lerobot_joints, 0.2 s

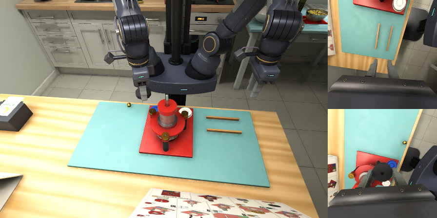R joints -45 26 -25 93 -9 71 96, 434 -87 1060, 0 0 -100, -95 -31 0, 56. L joints 43 11 48 98 -29 78 -73, 407 296 1070, 0 0 -100, -100 -9 0, 28. Torso joints 513. Base. Camera 912 59 1495, -67 -10 -73, -12 99 -3
{"right_j1.pos": -45.0, "right_j2.pos": 25.5, "right_j3.pos": -25.4, "right_j4.pos": 93.3, "right_j5.pos": -8.5, "right_j6.pos": 70.8, "right_j7.pos": 96.1, "right_grip.pos": 51, "left_j1.pos": 43.2, "left_j2.pos": 11.0, "left_j3.pos": 48.1, "left_j4.pos": 98.2, "left_j5.pos": -28.9, "left_j6.pos": 77.8, "left_j7.pos": -73.1, "left_grip.pos": 25, "t1.pos": 512.9, "forward.pos": 0.0, "left.pos": 0.0, "turn_left.pos": 0.0}

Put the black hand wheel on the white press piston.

{"right_j1.pos": -46.0, "right_j2.pos": 29.6, "right_j3.pos": -23.2, "right_j4.pos": 81.1, "right_j5.pos": -7.1, "right_j6.pos": 79.8, "right_j7.pos": 94.6, "right_grip.pos": 40, "left_j1.pos": 43.2, "left_j2.pos": 11.0, "left_j3.pos": 48.1, "left_j4.pos": 98.2, "left_j5.pos": -28.9, "left_j6.pos": 77.7, "left_j7.pos": -73.1, "left_grip.pos": 25, "t1.pos": 513.0, "forward.pos": -0.1, "left.pos": -0.1, "turn_left.pos": 0.0}
